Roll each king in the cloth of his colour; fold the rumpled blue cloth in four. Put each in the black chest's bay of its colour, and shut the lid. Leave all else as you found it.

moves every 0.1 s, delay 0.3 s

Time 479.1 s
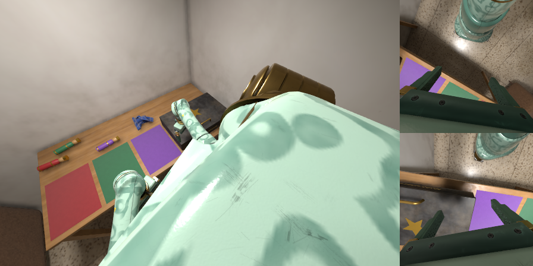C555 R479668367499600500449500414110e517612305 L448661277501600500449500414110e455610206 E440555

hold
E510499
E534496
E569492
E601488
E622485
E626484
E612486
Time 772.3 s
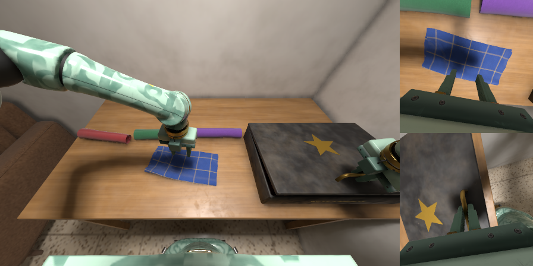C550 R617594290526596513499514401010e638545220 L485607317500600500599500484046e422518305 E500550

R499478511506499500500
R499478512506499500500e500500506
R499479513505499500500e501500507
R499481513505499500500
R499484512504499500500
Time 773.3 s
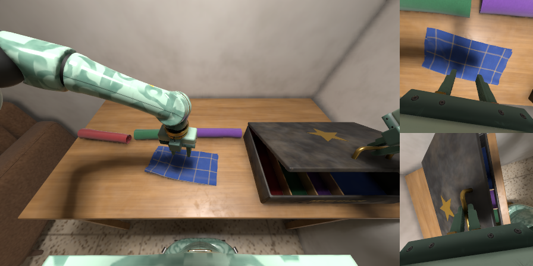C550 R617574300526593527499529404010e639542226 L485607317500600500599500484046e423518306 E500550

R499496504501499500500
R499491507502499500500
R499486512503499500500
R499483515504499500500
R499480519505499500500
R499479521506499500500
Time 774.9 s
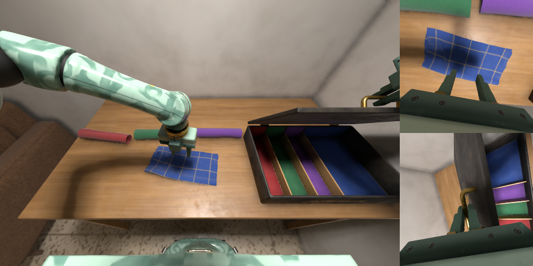C550 R617551326526587542498544410010e637530246 L485607317500600500599500484046e423518305 E500550

R499490525
R499492522
R499495513
hold
R499499500
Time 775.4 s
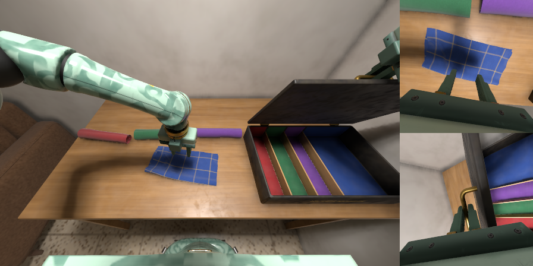C550 R617546339527586544498546411010e635524254 L485607317500600500599500484046e423518305 E500550

hold
hold
R497499499 B500499500
R496499499 B500497500
R494499499 B501495500
R492499498 B501494500
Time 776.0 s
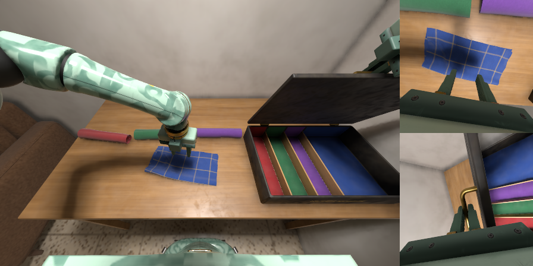C550 R617546341527586544498546411010e633523257 L485607317500600500599500484046e423518305 E500550

R490499498 B501492500
R488499498 B501490501
R487498498 B502488501
R485498498 B502487501
R484498498 B502486500
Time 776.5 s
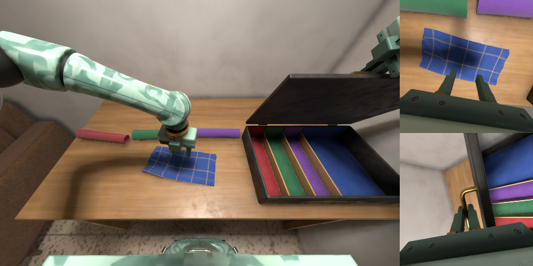C550 R614546341527585545498547412010e634522257 L485607317500600500599500484046e423518305 E500550

R483499497 B502485500
R482499497 B502484500
R482499497 B502484501
R482499497 B502484501
R482499497 B502483501
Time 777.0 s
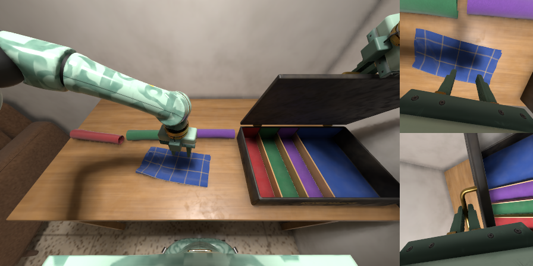C550 R608546340527585544498547412010e632521259 L485607317500600500599500484046e423518305 E500550

R482499497 B502484500
R483499497 B502484500
R484498497 B502485500
R486498498501499500500 B502486501
R487498498e497492501 B501488500
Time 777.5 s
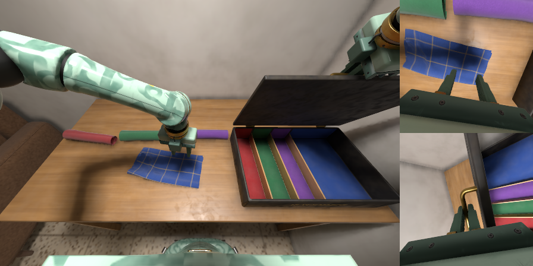C550 R598546339527585544498546411010e630518263 L485607317500600500599500484046e423518305 E500550

R488499498e497492501 B501489500
R489499497e497496503 B501490500
R491498498 B501492501
R494498499 B501494500
R495498499 B501496500
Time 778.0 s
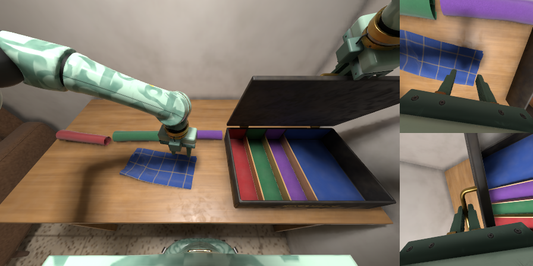C550 R592546338527585545498547412010e628515265 L485607317500600500599500484046e423518305 E500550

hold
hold
hold
R498497506
R498495514
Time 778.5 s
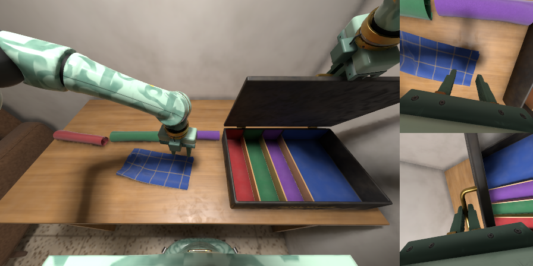C550 R589546337527585545498547412010e627514266 L485607317500600500599500484046e422518305 E500550

R498495519
R498495522
R498495525500499500500
R498496528499499500500
R498497529498499500500
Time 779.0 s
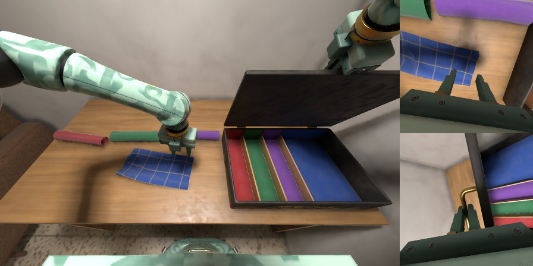C550 R589544344527585544498547411010e624513270 L485607317500600500599500484046e423518305 E500550

R498498528497499500500
R498499527497499500500
R498500526497499500500
R498501524497499500500
R498502523496499500500
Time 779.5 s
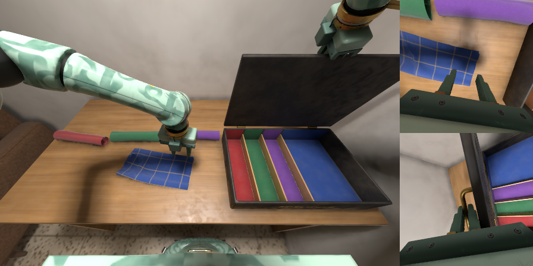C550 R590543357527588540498542409010e617512279 L485607317500600500599500484046e423518305 E500550

R498502521496499499500
R498502519497500499497
R499502516498500499497
R499501513499500499497
R499500508501500499497
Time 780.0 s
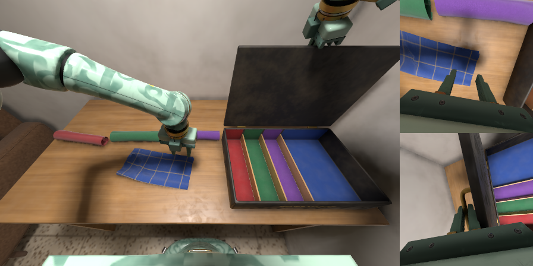C550 R590545370526593527498528404010e603512292 L485607317500600500599500484046e423518305 E500550

R499499504503500499497
R499498502504500499497
R499498501504499499497
R499498502503499499497
hold
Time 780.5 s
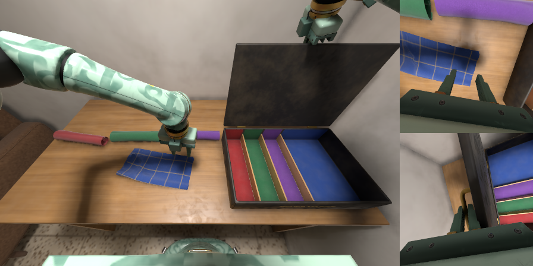C550 R590546374526594522498523403010e598513295 L485607317500600500599500484046e423518305 E500550

R499498501503500499497
R499498501503500499497
R499498501503500499497
R499498501502499499497
R499498502498499499497
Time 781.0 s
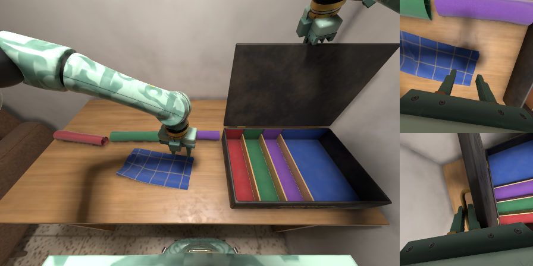C550 R590546374526594522498523403010e597513295 L485607317500600500599500484046e423518305 E500550

R499499503494500499500
R499499505493500499500
R499499506494500499500
R499499507495499499500
R499500506496499499500
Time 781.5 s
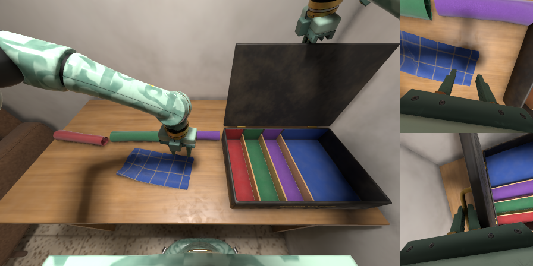C550 R590546374526595515498516401010e593513297 L485607317500600500599500484046e423518305 E500550

hold
R499498500499500499500
hold
hold
R499498499500499500510
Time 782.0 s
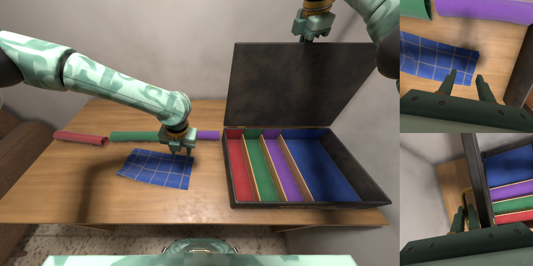C550 R590547377526596508498509400010e579515303 L485607317500600500599500484046e423518305 E500550

hold
hold
hold
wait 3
R501499500
hold
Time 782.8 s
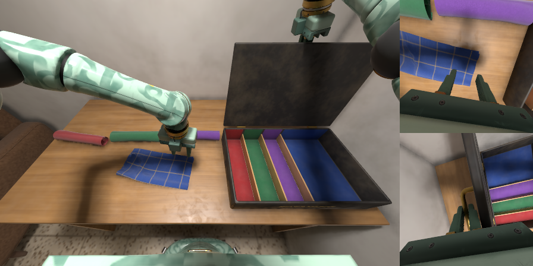C550 R589547377526596508499509400020e577515303 L485607317500600500599500484046e423518305 E500550

hold
hold
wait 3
R499496499502500500500
R499493500503500500500
R499491499503500500500
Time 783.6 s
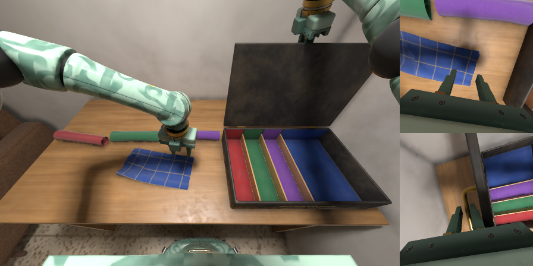C550 R590547378526596508499508400020e577515304 L485607317500600500599500484046e423518305 E500550

R499489499504500500500
R499484499504500500500
R498481499505500500500
R497480500507499501500
R498478500510499503500
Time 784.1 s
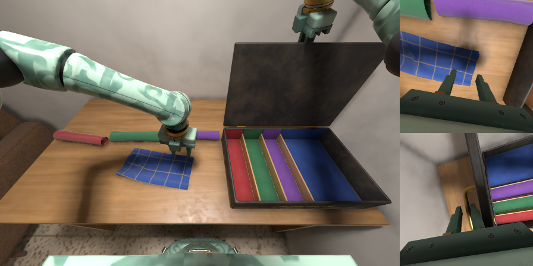C550 R589545377526596511499512401021e581513302 L485607317500600500599500484046e423518305 E500550

R498474499512498504500
R498471498513498505500e525485485
R497470497512498505500
R498471497511499505500
R500484498507499503500
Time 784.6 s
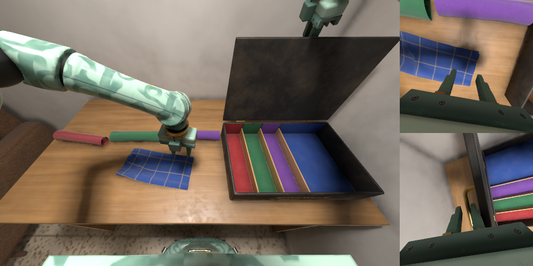C550 R588537377522595523499524403021e589510298 L485607317500600500599500484046e422518305 E500550

hold
hold
hold
R498500488500500501516
R498500476499499503500
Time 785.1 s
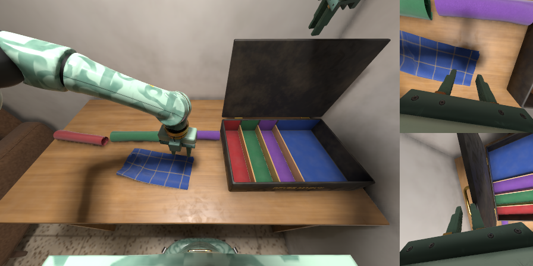C550 R588527377516591537499538407020e597505292 L485607317500600500599500484046e422518305 E500550

R500501471499499504500
R499502471499499504500
R498504471498499503500
R499504471498499503500
R500504470498498504500
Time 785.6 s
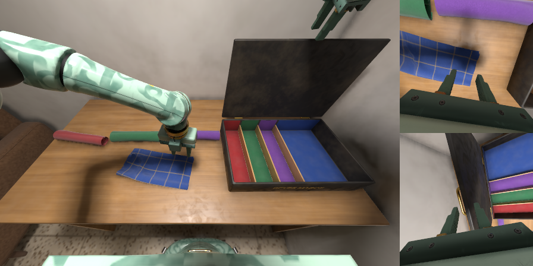C550 R587527369513592537499537407036e605506287 L485607317500600500599500484046e423518305 E500550

R500505470498498504500
R500508470497499504500
R500513469495499505500
R501519468494499505500
R501524467494499505500
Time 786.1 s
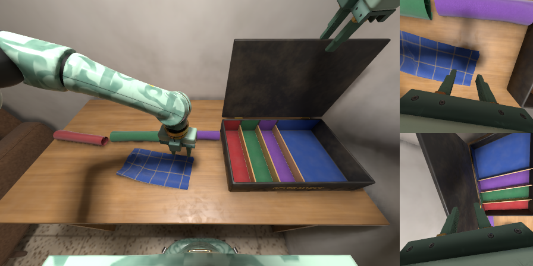C550 R587530354506593535499535406036e616508277 L485607317500600500599500484046e423518305 E500550

R501529466494499505500
R501534466494499506500
R502538466494499506500
R502540467494499505500
R502541468494498505500
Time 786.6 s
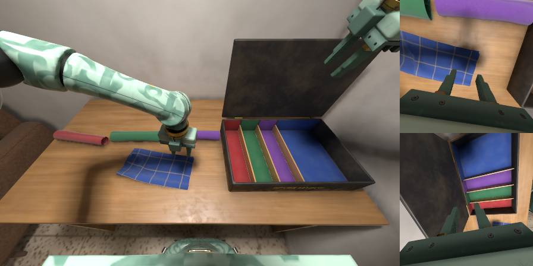C550 R587541337498596527498527404036e626514267 L485607317500600500599500484046e423518305 E500550

R502541468494498505500
R502540470495499505500
R501538472495499505500
R500536473494499505500
R500532475495499505500
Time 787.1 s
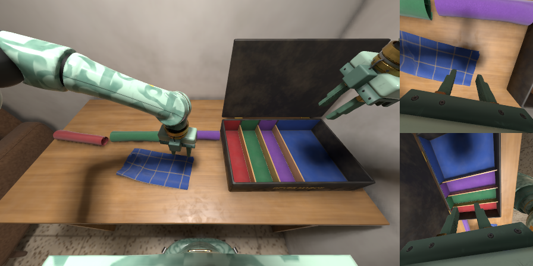C550 R588563320488598517498517402036e635527254 L485607317500600500599500484046e423518305 E500550

R501530477496499505500
R501528479497500504500
R500526481497500504500
R500526482497500504500
R500525483497500504500
